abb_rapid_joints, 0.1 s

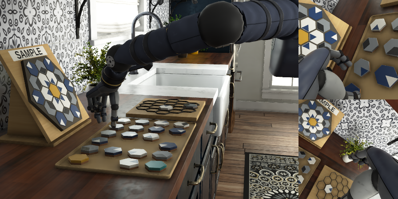R joints 127 14 -83 101 91 -96 87, 439 35 1329, 0 0 -100, 100 0 0, 96, tips 15 -12 123, 21 106 124, 4 106 125, -13 107 122, -28 104 102. L joints 87 62 -104 90 99 -37 -16, 585 305 979, 0 -1 -100, -78 62 0, 55, tips 15 -12 124, 24 -82 125, 6 -82 125, -10 -40 66, -22 -39 59. Torso joints 777. Camera 148 1341 1283, 28 -94 -21, -96 -28 0
T_ROB_R: MoveAbsJ [127.1,14.3,-83.5,101.3,91.4,-96.3,87.2], vmax, fine, tool0;
T_ROB_R: g_MoveTo 96.0;
T_ROB_R: Set_thumb [14.9,-12.0,123.1];
T_ROB_R: Set_index [21.1,105.6,124.2];
T_ROB_R: Set_middle [3.9,106.3,125.3];
T_ROB_R: Set_ring [-12.5,106.7,121.6];
T_ROB_R: Set_little [-28.1,104.4,102.2];
T_ROB_L: MoveAbsJ [86.8,61.9,-103.8,90.1,98.6,-37.0,-15.8], vmax, fine, tool0;
T_ROB_L: g_MoveTo 55.4;
T_ROB_L: Set_thumb [14.9,-11.6,124.4];
T_ROB_L: Set_index [24.1,-82.0,125.3];
T_ROB_L: Set_middle [6.5,-82.0,125.0];
T_ROB_L: Set_ring [-9.6,-40.5,65.9];
T_ROB_L: Set_little [-21.5,-39.3,59.0];
Set_torso [777.0];

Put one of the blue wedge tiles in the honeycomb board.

T_ROB_R: MoveAbsJ [127.0,14.4,-83.5,101.4,91.4,-96.3,87.2], vmax, fine, tool0;
T_ROB_L: MoveAbsJ [84.1,62.4,-101.2,84.6,104.7,-38.8,-26.0], vmax, fine, tool0;
T_ROB_L: g_MoveTo 55.9;
T_ROB_L: Set_thumb [15.1,-12.1,124.4];
T_ROB_L: Set_index [24.0,-82.8,125.2];
T_ROB_L: Set_middle [6.5,-82.1,124.9];
T_ROB_L: Set_ring [-9.6,-40.5,66.1];
T_ROB_L: Set_little [-21.4,-39.3,59.1];
